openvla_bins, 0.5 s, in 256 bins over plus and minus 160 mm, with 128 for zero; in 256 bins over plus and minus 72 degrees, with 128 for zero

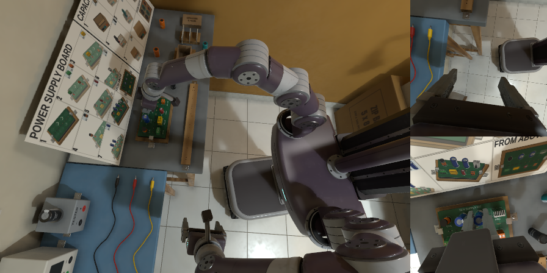R -232 -117 783, -39 28 88, 7 -94 33, 21. L -13 282 623, -14 -2 99, 98 17 14, 94. Base. Camera 772, 6 -33 -94

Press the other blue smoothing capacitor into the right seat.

128 129 132 128 128 128 0 128 128 128 128 128 128 255 128 128 128
